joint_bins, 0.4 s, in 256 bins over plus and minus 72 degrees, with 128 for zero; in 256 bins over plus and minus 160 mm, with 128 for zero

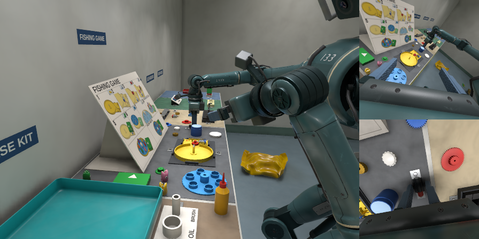R joints 77 34 -83 69 -100 87 21, 568 -227 15, -1 0 -100, 25 -97 0, 32. L joints -5 37 42 143 -77 85 -3, 325 239 237, 54 -76 -36, -72 -64 27, 110. Torso joints 311. Base. Camera 253 786 374, 34 -89 -30, -93 -36 1

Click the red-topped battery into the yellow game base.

127 128 128 127 128 127 127 74 128 128 128 128 128 128 128 255 128 128 128 128
